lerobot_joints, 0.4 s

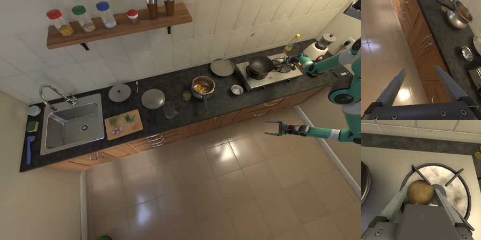R joints 57 16 59 19 -46 -35, 295 -552 288, 47 -29 -83, -53 -85 0, 71. L joints 5 -61 108 0 -6 -136, 57 205 318, 65 6 -76, 59 -67 45, 80. Torso joints 558. Base. Camera 302 984 1389, 27 -31 -91, -74 -67 0
{"right_j1.pos": 57.1, "right_j2.pos": 16.1, "right_j3.pos": 59.4, "right_j4.pos": 18.9, "right_j5.pos": -46.0, "right_j6.pos": -34.7, "right_grip.pos": 89, "left_j1.pos": 5.4, "left_j2.pos": -61.1, "left_j3.pos": 107.9, "left_j4.pos": 0.0, "left_j5.pos": -6.1, "left_j6.pos": -136.2, "left_grip.pos": 100, "t1.pos": 557.9, "forward.pos": 0.0, "left.pos": 0.0, "turn_left.pos": 0.0}

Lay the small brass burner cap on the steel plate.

{"right_j1.pos": 53.0, "right_j2.pos": 8.9, "right_j3.pos": 75.9, "right_j4.pos": 15.7, "right_j5.pos": -51.2, "right_j6.pos": -27.0, "right_grip.pos": 77, "left_j1.pos": 5.4, "left_j2.pos": -61.1, "left_j3.pos": 107.9, "left_j4.pos": 0.3, "left_j5.pos": -6.1, "left_j6.pos": -136.5, "left_grip.pos": 100, "t1.pos": 558.0, "forward.pos": 0.0, "left.pos": 0.0, "turn_left.pos": 0.0}
